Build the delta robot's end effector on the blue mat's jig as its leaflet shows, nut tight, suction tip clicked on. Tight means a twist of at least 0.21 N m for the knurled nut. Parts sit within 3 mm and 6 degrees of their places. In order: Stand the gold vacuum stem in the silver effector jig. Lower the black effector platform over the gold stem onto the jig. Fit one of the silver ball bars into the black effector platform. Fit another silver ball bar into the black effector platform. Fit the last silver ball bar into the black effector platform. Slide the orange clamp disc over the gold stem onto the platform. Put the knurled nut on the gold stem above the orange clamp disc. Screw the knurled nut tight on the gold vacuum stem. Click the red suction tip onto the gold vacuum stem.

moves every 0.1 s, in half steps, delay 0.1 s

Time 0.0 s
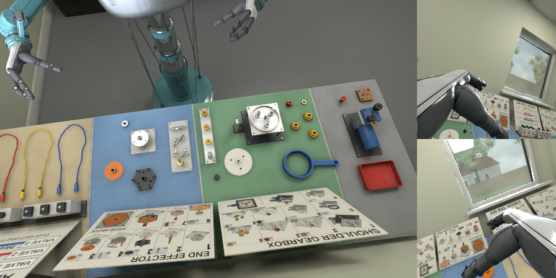C571 R365647349580539454458481411096t515488623i521606624m504606625e337647464 L504639388416525451465543583096t515512623i521394624m504394625e549627500

hold
B505498497
B516492489
B529484480
B540478473
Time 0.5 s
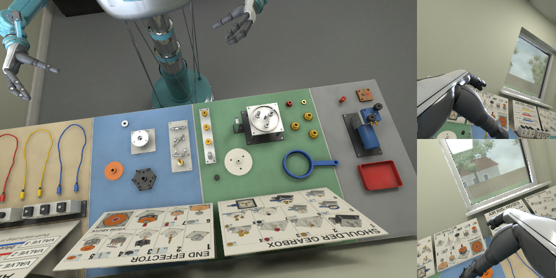C571 R362646347579539452456481412096t515488623i521606624m504606625e336647462 L501638383415525453466543584096t515512623i521394624m504394625e549627495

B544476471
B540478473
B529484480
B514492490
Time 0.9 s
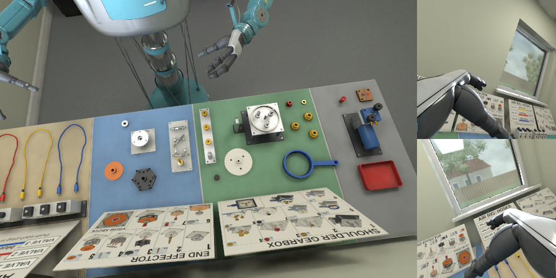C571 R347647331575539446449482416096t515488623i521606624m504606625e331647450 L489639355412525461474542587096t515512623i521394624m504394625e546627465

hold
hold
hold
hold
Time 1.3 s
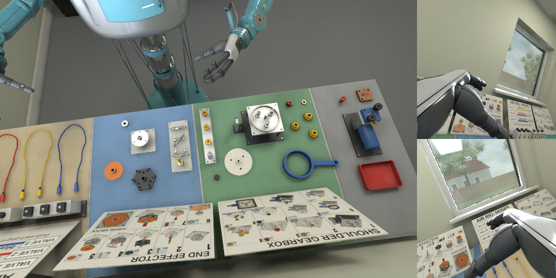C571 R345646331574539445448481417096t515488623i521606624m504606625e330647447 L488639354411525461474543587096t515512623i521394624m504394625e545627459

hold
hold
hold
hold
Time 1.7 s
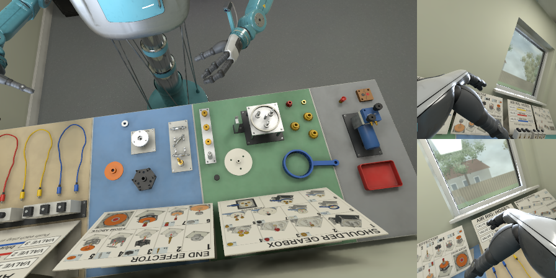C571 R345647331574539445448481417096t515488623i521606624m504606625e330647448 L487639354411525461474543587096t515512623i521394624m504394625e545627460

L503508489502496501500
L510520468507488502500
L519536443513478503500
L523552419520470505500
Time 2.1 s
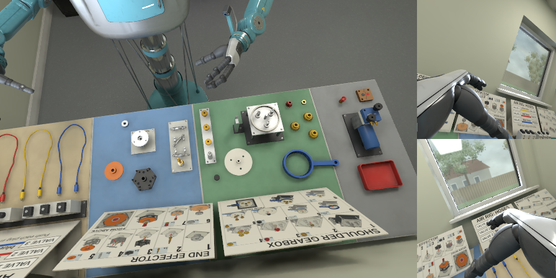C571 R345647330574539445448481417096t515488623i521606624m504606625e330647448 L489641349413526457469540586096t515512623i521394624m504394625e544629458

L518566402526464505500
L506574388531462506500
L491576384535462505500
L474570385538466502500e441534394
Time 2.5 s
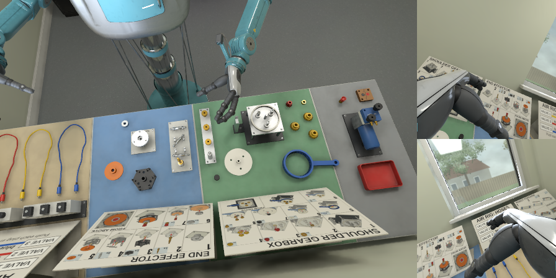C571 R345647330574539445448481417096t515488623i521606624m504606625e330647448 L492656327425532442447521582096t515512623i521394624m504394625e536638446

L458558393537470498500e442518387
L450542404533474493500e443506391
L449528421528478490500e444496401
L454514438522482490500e452488416
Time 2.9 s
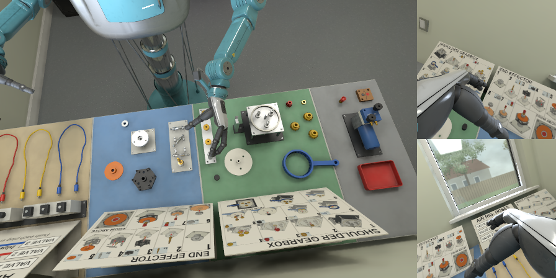C571 R345647330574539445448481417096t515488623i521606624m504606625e330647448 L484667306437547438431503572096t515512623i521394624m504394625e524643424

L463504456516486491500e462486438
L476500473510492493500e476490459
L489498489
hold
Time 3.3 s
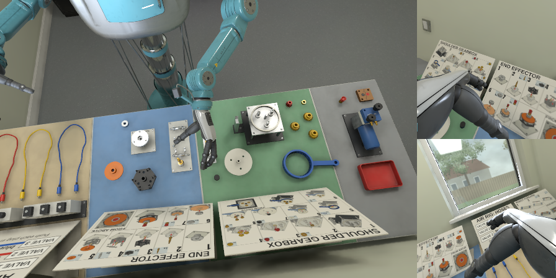C571 R345647330574539445448481417096t515488623i521606624m504606625e330647448 L477669297445557439425500567096t515512623i521394624m504394625e516641410

hold
hold
R514504492
R533508483502500501500
R555514472506502500500
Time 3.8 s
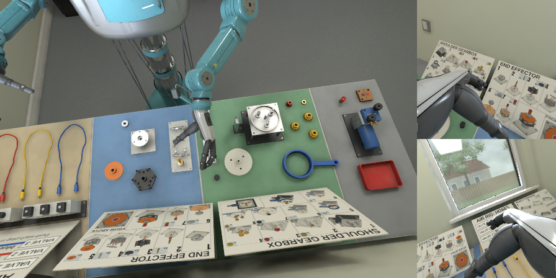C571 R346647330574539445448481417096t515488623i521606624m504606625e331648447 L477669297445557439425500567096t515512623i521394624m504394625e516641409

R571518464509502502500
R585520456507502502500
R592522452509502502500e562530447
R596524450509502502500e545520446
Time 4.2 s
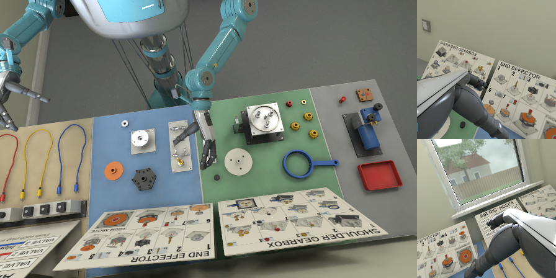C571 R360651323573542446447485416096t515488623i521606624m504606625e341655439 L477669297445557439425500567096t515512623i521394624m504394625e516641409

R595526453509502504500e533514445
R594526451509502504500e532510443 L500502500
R594524451509502504500e533506441
R594524451509502504500e535504438
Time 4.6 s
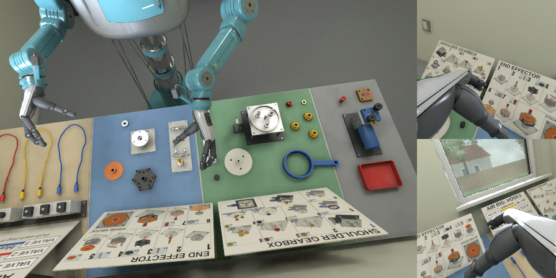C571 R380656312572547448446489416096t515488623i521606624m504606625e350658427 L477669297445557439425500567096t515512623i521394624m504394625e516641409

R594524451509502502500e534500435
R594524451509502502500e533496433
R597524452509502504500e532492429
R597524452509502504500e534486426
